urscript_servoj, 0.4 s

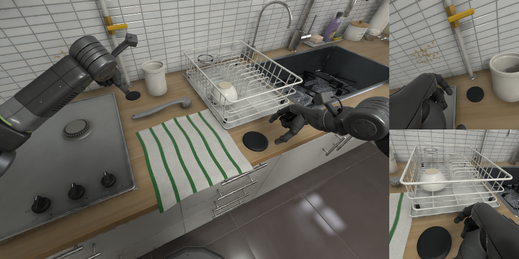R joints 35 70 -29 120 68 -57 57, 463 -255 251, 5 51 -86, 100 -10 0, 50, tips 15 2 124, 15 91 125, 6 43 74, -10 40 66, -21 39 60. L joints 74 41 -57 98 32 -93 88, 613 256 313, 31 -13 -94, -72 -67 -14, 39, tips 15 -10 115, 15 -84 116, 6 -44 74, -10 -40 66, -21 -39 60. Torso joints 285. Base. Head 0 45. Camera 96 -1 654, 67 0 -74, 0 -100 0
servoj([0.6187, 1.2166, -0.5130, 2.0920, 1.1934, -0.9930, 0.9938]) # right
rq_move(122) # right
set_thumb([0.015, 0.002, 0.124]) # right
set_index([0.015, 0.091, 0.125]) # right
set_middle([0.006, 0.043, 0.074]) # right
set_ring([-0.010, 0.040, 0.066]) # right
set_little([-0.021, 0.039, 0.060]) # right
servoj([1.2929, 0.7237, -1.0008, 1.7067, 0.5640, -1.6187, 1.5316]) # left
rq_move(152) # left
set_thumb([0.015, -0.010, 0.115]) # left
set_index([0.015, -0.084, 0.116]) # left
set_middle([0.006, -0.044, 0.074]) # left
set_ring([-0.010, -0.040, 0.066]) # left
set_little([-0.021, -0.039, 0.060]) # left
set_torso([0.285])
set_base([0.000, 0.000, 0.0000])
set_head([0.0025, 0.7851])

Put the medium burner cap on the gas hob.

servoj([0.5973, 1.2178, -0.5181, 2.0881, 1.1823, -0.9708, 0.9916]) # right
set_little([-0.021, 0.039, 0.059]) # right
servoj([1.3006, 0.6004, -0.9765, 1.4414, 0.4819, -1.6416, 1.6910]) # left
set_thumb([0.015, -0.009, 0.115]) # left
set_ring([-0.010, -0.040, 0.065]) # left
set_little([-0.021, -0.039, 0.059]) # left
set_base([0.000, 0.000, -0.0001])
